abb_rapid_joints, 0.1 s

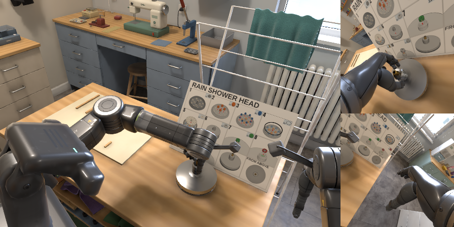R joints 109 49 -59 88 -100 96 -157, 557 -277 254, 0 0 -100, 97 24 0, 96, tips 15 -12 123, 21 106 124, 4 106 125, -13 107 122, -28 104 102. L joints 112 11 -95 83 69 -105 113, 572 47 82, 0 0 -100, -70 -72 0, 46, tips 15 -16 125, 24 -78 126, 6 -77 125, -10 -40 66, -21 -39 59. Torso joints 192. Base. Camera 61 -323 748, 57 58 -58, 73 -68 3
T_ROB_R: MoveAbsJ [109.4,49.1,-58.8,87.9,-100.2,95.9,-157.3], vmax, fine, tool0;
T_ROB_R: g_MoveTo 96.0;
T_ROB_R: Set_thumb [14.9,-12.0,123.1];
T_ROB_R: Set_index [21.1,105.6,124.2];
T_ROB_R: Set_middle [4.0,106.3,125.3];
T_ROB_R: Set_ring [-12.5,106.7,121.6];
T_ROB_R: Set_little [-28.1,104.4,102.2];
T_ROB_L: MoveAbsJ [111.8,10.8,-94.8,82.7,69.3,-105.2,113.0], vmax, fine, tool0;
T_ROB_L: g_MoveTo 46.3;
T_ROB_L: Set_thumb [14.8,-16.0,124.5];
T_ROB_L: Set_index [24.1,-77.6,125.5];
T_ROB_L: Set_middle [6.5,-77.0,125.0];
T_ROB_L: Set_ring [-10.0,-40.2,66.1];
T_ROB_L: Set_little [-21.4,-38.8,59.1];
Set_torso [192.2];
Set_base [0.0,0.0,0.0];

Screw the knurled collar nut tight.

T_ROB_R: MoveAbsJ [109.3,49.2,-58.8,87.8,-100.1,95.9,-157.4], vmax, fine, tool0;
T_ROB_L: MoveAbsJ [111.8,10.6,-94.9,82.6,69.4,-105.2,112.8], vmax, fine, tool0;
T_ROB_L: g_MoveTo 41.9;
T_ROB_L: Set_thumb [14.8,-20.0,124.5];
T_ROB_L: Set_index [24.1,-73.6,125.5];
T_ROB_L: Set_middle [6.5,-74.1,125.0];
T_ROB_L: Set_ring [-10.1,-40.5,65.5];
T_ROB_L: Set_little [-21.2,-38.9,59.2];
Set_base [-0.1,-0.1,0.0];
